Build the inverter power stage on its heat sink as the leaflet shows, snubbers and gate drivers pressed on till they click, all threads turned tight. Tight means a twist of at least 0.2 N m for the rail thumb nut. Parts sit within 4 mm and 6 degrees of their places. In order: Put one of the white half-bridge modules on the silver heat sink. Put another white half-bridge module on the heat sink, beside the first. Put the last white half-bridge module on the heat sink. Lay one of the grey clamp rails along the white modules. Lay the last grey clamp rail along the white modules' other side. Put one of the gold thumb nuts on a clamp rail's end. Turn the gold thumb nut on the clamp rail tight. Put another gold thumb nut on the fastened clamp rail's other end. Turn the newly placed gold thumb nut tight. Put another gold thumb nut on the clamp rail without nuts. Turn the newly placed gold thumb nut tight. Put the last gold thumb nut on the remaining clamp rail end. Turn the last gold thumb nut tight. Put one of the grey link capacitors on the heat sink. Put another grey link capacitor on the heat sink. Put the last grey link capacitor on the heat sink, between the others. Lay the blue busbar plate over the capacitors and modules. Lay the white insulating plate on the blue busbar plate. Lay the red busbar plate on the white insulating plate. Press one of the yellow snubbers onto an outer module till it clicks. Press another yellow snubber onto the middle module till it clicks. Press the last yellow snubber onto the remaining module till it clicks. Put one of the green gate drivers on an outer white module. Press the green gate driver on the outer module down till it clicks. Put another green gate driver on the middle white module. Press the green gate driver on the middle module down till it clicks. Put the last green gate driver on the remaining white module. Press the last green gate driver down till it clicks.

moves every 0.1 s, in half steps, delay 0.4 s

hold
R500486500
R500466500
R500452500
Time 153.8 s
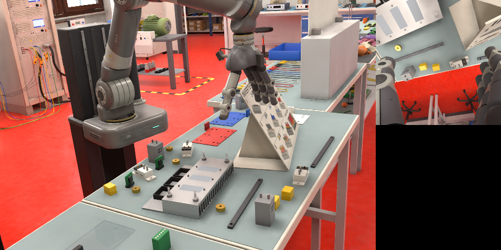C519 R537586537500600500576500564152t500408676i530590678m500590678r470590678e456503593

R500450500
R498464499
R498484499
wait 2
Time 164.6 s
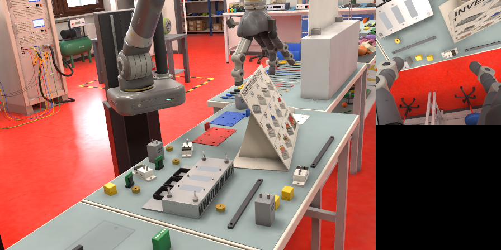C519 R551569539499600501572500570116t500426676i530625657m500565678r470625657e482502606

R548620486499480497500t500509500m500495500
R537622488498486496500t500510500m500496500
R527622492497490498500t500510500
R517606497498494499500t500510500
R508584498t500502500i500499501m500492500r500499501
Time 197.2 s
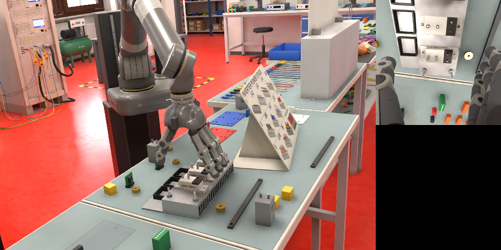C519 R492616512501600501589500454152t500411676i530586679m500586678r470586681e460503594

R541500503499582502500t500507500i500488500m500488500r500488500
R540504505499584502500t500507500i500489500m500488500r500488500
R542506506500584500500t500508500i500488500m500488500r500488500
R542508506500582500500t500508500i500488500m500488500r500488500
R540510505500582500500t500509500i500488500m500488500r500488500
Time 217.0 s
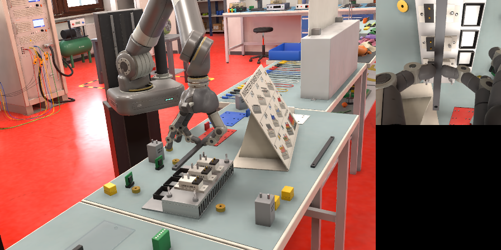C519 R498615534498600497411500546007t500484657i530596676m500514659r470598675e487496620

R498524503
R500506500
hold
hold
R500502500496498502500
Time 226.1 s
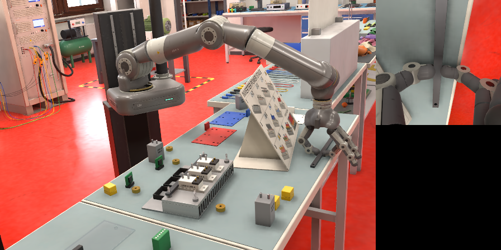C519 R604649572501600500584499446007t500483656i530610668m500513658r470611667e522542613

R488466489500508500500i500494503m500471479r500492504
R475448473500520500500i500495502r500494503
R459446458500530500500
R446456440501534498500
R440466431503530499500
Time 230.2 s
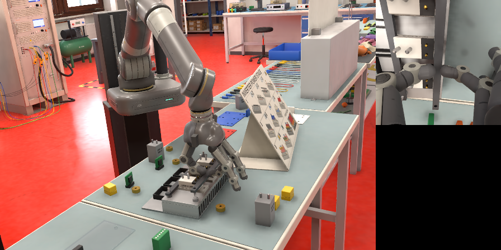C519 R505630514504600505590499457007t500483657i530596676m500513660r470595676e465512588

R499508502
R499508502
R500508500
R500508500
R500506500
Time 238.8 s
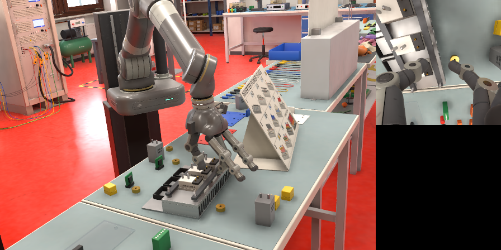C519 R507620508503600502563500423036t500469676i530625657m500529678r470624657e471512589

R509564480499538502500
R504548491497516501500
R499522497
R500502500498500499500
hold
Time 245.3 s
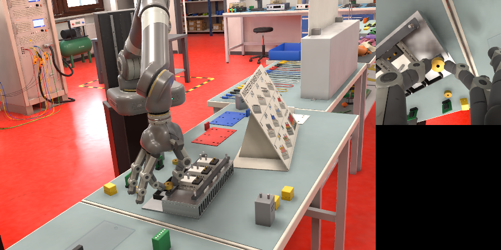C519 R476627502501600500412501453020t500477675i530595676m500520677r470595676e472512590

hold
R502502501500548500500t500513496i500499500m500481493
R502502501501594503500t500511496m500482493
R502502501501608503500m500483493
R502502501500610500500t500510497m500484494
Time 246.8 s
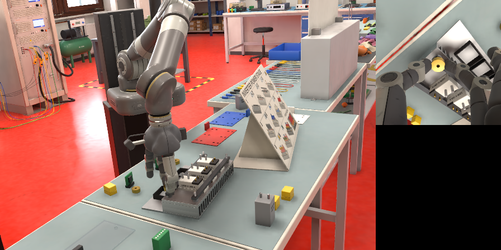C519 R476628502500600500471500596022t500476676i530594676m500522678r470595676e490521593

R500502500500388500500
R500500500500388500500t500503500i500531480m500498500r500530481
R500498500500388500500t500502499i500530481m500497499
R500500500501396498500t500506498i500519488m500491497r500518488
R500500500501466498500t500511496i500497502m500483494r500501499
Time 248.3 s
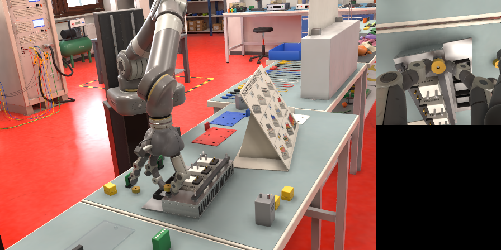C519 R476629502500600500440500580019t500477675i530604672m500520677r470605671e486519592

R500500500500420500500t500497500m500502500
R500500500500392500500m500502500
R500500500500386500500t500498500
R500498500500386500500m500501499
R499500502501388498500t500499501i500508495m500500501r500507496
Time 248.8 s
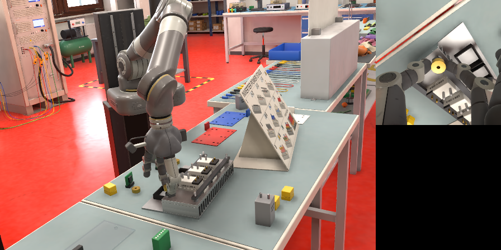C519 R477629502500600500446500584024t500475675i530606670m500523677r470607670e487519592

R500500500501388498500t500503501i500518487m500497501r500517487
R500500500500388500500
R500498500500448500500t500499500m500499500
R499500502501542498500t500502499i500501499m500494498r500504496
R500500500500596500500t500508497i500495504m500485494r500500499
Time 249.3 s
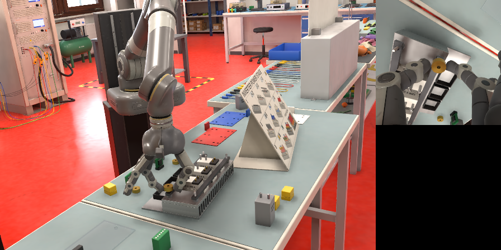C519 R477629502500600500401500489027t500473676i530615665m500524678r470616664e476514590

R502500501500608500500t500514495i500493506m500478491r500496503
R502500501500610500500i500492506r500495504
R502500501500612500500t500514495i500492506m500478491r500496503
R501498498499614502500i500492506r500497502
R501498498499614502500i500492505
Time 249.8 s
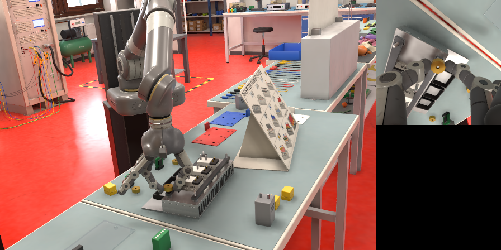C519 R476629502500600500402500521021t500476675i530620661m500520677r470615665e479515590

R500498500500590500500t500507498i500497502m500488496
R500498500500542500500t500501500i500504497m500499500r500504498
R500498500500484500500t500498500i500506496m500501500
R500500500500428500500t500497500m500502500
R500500500500398500500t500497499m500502499r500501500
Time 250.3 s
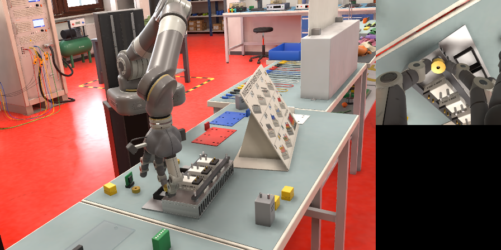C519 R476629502500600500468500595020t500477675i530608670m500520677r470606671e489521592

R498500499500388500500t500497500r500498502
R500500500500386500500t500499500m500501500r500498502
R500500500500388500500m500501500r500501500
R500498500500388500500t500503501i500511491m500497501r500515487
R499500502501388498500
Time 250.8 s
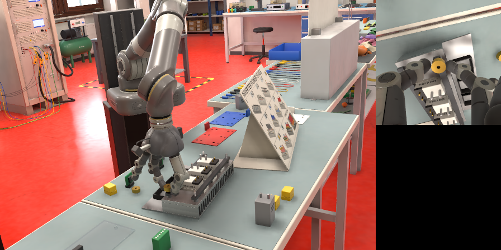C519 R477629502500600500417500556027t500473675i530614666m500524677r470610669e483517591

R500500500501430498500t500504500m500500501
R500500500500522500500t500501499i500502498m500496498r500504497
R502500501500588500500t500506497i500495504m500488495r500498502
R500500500500608500500t500512496i500493506m500480492r500494505
R500498500500610500500t500512495i500492506m500479491r500492506
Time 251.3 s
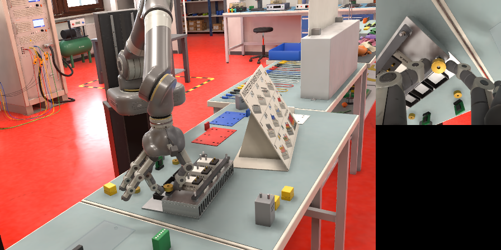C519 R476629502500600500407500464024t500475676i530623658m500523678r470623658e474513589

R502498501500612500500t500514496i500492506m500479492r500492506
R502498501499614502500i500492506r500492506
R500498500499614502500i500492505r500492505
R500498500500598500500t500508497i500496502m500486495r500496502
R500498500500552500500t500502499i500503498m500496499r500503498
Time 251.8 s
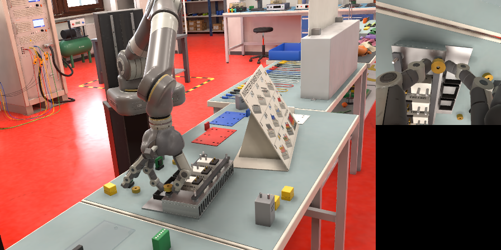C519 R476629502500600501418500557020t500477675i530615664m500520677r470616663e483517591

R500498500500498500500t500499500i500506496m500501500r500506496
R500500500500440500500t500498500m500502500
R500500500500400500500t500497499m500503499
R497498501500388500500t500497500
R499500502500386500500t500498500
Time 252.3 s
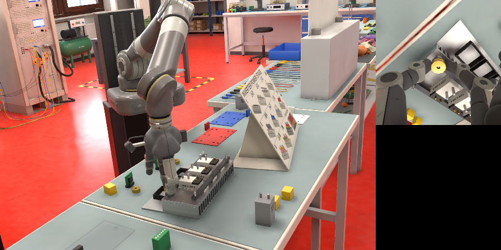C519 R476629502500600500468500595022t500476675i530612667m500522678r470613666e490521592

R500500500500386500500i500501500r500501500
R500500500501388498500t500503501i500511492m500498501r500510493
R500498500501388498500
R500498500500402500500t500503501m500497501
R500500500500446500500t500501500m500499500
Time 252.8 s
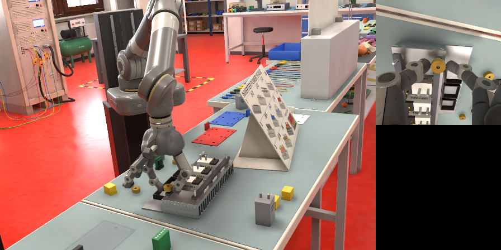C519 R476629502500600500402500519028t500473675i530615665m500525677r470616664e479515591

Rt500507498i500499501m500490497r500498502
R500500500t500512495i500495504m500482493r500494505
Rt500514494i500491507m500479491r500491508
R502500501500514500500t500512495i500492506m500482493r500492507
R502498501500556500500t500514495i500492506m500480492r500492506
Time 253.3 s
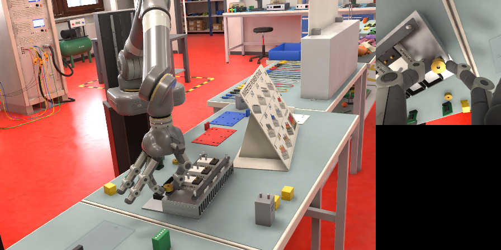C519 R476629502500600500412500453022t500476676i530624658m500522678r470624658e473513589

R500498500500594500500i500492505m500479492r500493505
R500498500500608500500t500514495i500492505r500495503
R500498500500610500500i500492505
R500498500499612502500i500492505
R500498500499614502500i500492505m500480492
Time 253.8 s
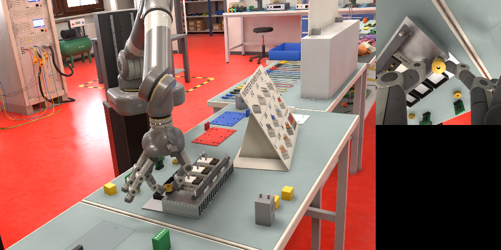C519 R476629502500600501400500492019t500478675i530611668m500520677r470609670e477515590

R500498500500614500500
R500498500500606500500t500510497i500498501m500485495r500505497
R502498501499562502500t500503499i500502499m500495499r500502499
R502498501500508500500t500499500i500503498m500501500r500501500
R500500500500450500500t500498500m500502500r500499501
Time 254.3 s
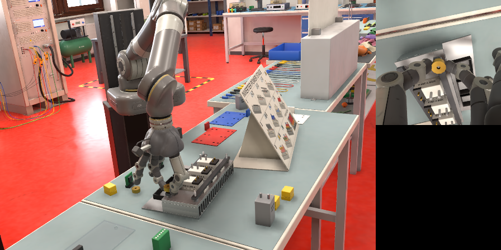C519 R476629502500600501447500585019t500478675i530600675m500520677r470602674e487520592

R500500500500404500500t500497500m500503500
R499498502500388500500t500497500m500503500
R499500502500386500500t500497500i500505497r500504498
R500500500501386498500i500509495r500509494
R500500500501388498500t500504500i500522484m500496500r500522483
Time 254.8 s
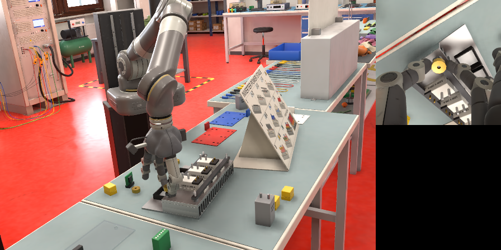C519 R477629502500600500438500579025t500475676i530602673m500524678r470603673e487519592

R498498499498388499500
R499500502500404500500t500501500m500499500
R500498500500484500500t500504499i500503498m500493498r500503497
R500500500500568500500t500509497i500494505m500485495r500494505
R502500501500604500500t500515494m500478491r500492506
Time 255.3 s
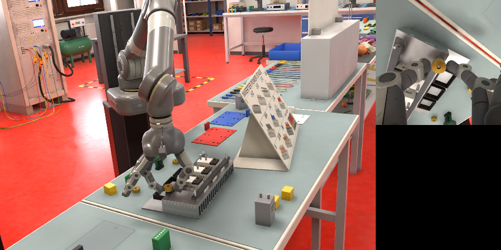C519 R476629502500600500402500480024t500475676i530620661m500523678r470620661e476514590

R502500501500610500500i500492506r500492506
R502500501500612500500t500514495i500492506m500479492r500492506
R500500500500614500500i500492506r500492505
R500498500500614500500i500492505r500492505
R500498500500610500500t500512496i500494504m500482493r500494504
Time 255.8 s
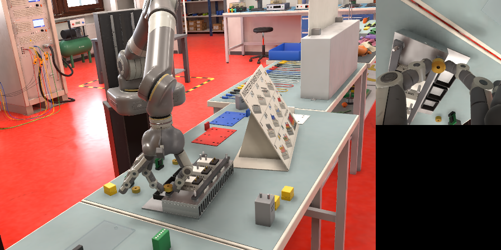C519 R476629502500600500404500530019t500478675i530617663m500520677r470616663e481516591

R500500500500572500500t500505498i500501500m500492497r500501500
R502498501500520500500t500499500i500505497m500501500r500505497
R500500500500460500500t500498500m500502500
R500500500500412500500t500497500m500502500
R500498500500390500500t500497500m500503500
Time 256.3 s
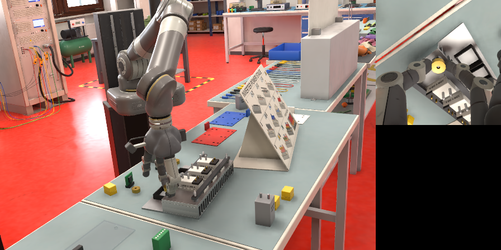C519 R476629502500600500471500596020t500477675i530609669m500520677r470607670e490522592

R499498502500386500500
R500500500500388500500
R500500500500388500500t500501501i500512490m500499501r500513490
R498500499498388499500t500504501m500496501
R499500502501394498500t500504500
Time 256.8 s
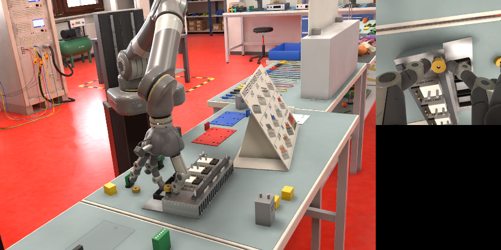C519 R477629502500600500412500548028t500474675i530613667m500525678r470612667e483517591

R500498500501466498500t500504499i500502498m500494498r500502499
R500500500500556500500t500509497i500495504m500486495r500494505
R502500501500600500500t500512496i500492506m500483493
R500500500500610500500t500510496i500492506m500485494r500490508
R500500500500612500500t500509497i500492506m500485495r500494504
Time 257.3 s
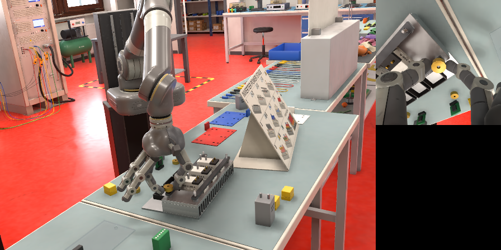C519 R476629502500600500406500467022t500476676i530624658m500522678r470625657e474513589

R500498500500614500500i500492505m500487495r500496503
R500498500500614500500i500492505m500487496
R500500500499612502500t500508498i500493505m500488496
R500498500499580502500t500504499i500499501m500494498r500501500
Rt500499500i500504497m500500499r500499501
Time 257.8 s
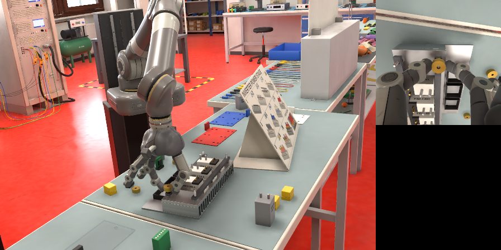C519 R476629502501600500424500565020t500478675i530612666m500521678r470607671e484518591

R500500500500472500500t500498500m500501500
R499500502500420500500t500497500m500502500
R499498502500394500500t500496500i500502499m500503500
R500498500500388500500m500503500
R501500498500388500500
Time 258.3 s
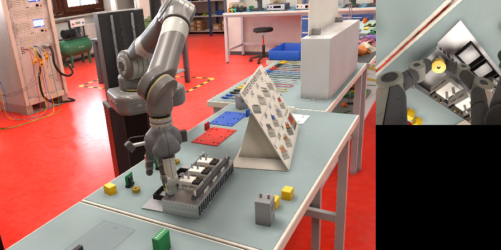C519 R476629502500600500462500593023t500476676i530610667m500523678r470608670e490521592

R500500500502386501500t500501500i500510493m500499500r500511492
R500498500500388500500i500512491r500517487
R499500502501390498500t500505499i500507495m500492498r500513490
R500500500501448498500t500504500i500505496m500497500r500508493
R500500500500540500500t500504499i500501499m500495499r500503497
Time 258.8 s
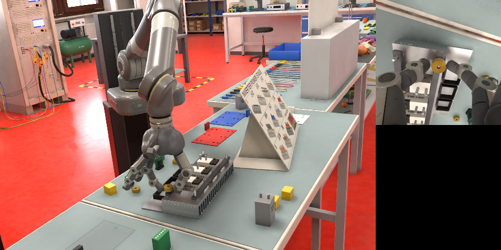C519 R476629502500600500401500511029t500473676i530615665m500525678r470610669e479515590

R502500501500594500500t500509497i500495504m500488496r500498502
R502500501500610500500t500514494i500493506m500479491r500493506
R500500500500612500500t500513495i500492506m500479491r500492506
R500500500500612500500t500514495i500492506m500478491r500492506e533516505
R500498500500614500500i500492506m500479492r500492506
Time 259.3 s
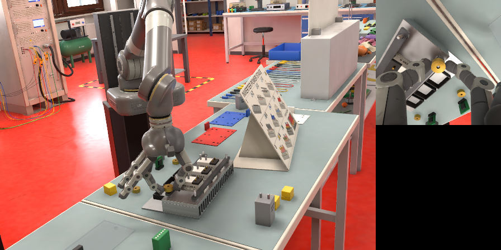C519 R476629502500600500400500500021t500477675i530622659m500521677r470623658e478515590

R500498500500614500500i500492505r500492505
R500498500499590502500t500508498i500497502m500488496r500497502
R500498500499540502500t500501500i500504497m500499500r500504497
R500498500500484500500t500499500i500506496m500501500
R500500500500430500500t500498500m500502500
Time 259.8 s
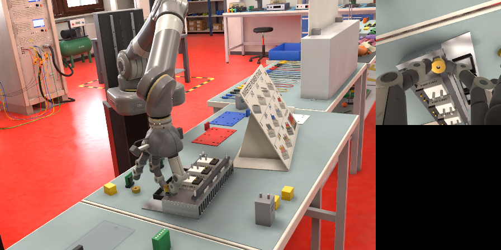C519 R476629502501600500455500589019t500478675i530610668m500520677r470610668e488520592

R500500500500398500500t500497499m500503499
R499500502500388500500r500501499
R500500500500386500500
R500500500500386500500t500498500i500503498m500501500r500503498
R500498500501388498500t500502501i500511491m500498501r500510492
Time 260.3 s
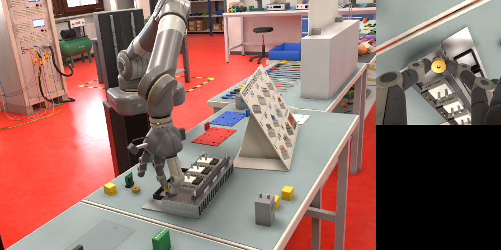C519 R476629502500600500432500573026t500475675i530614666m500524677r470614666e485518592

R500498500501388498500
R500498500500410500500t500503501
R500500500500456500500t500500501m500499500
Rt500505499i500498502m500492498r500499501
R500500500500500500500t500511496i500493506m500484494r500493506
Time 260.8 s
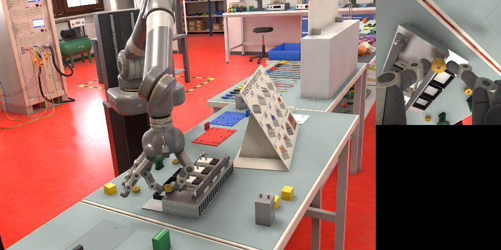C519 R477629502500600500404500472026t500474675i530622659m500524677r470622659e474513590

Rt500515494m500477491
R502500501500522500500i500492506m500479492r500492506
R500500500500566500500t500514495i500492506m500479492r500492506
R499498502500598500500i500492506r500492506
R501498503500608500500i500492505r500492505
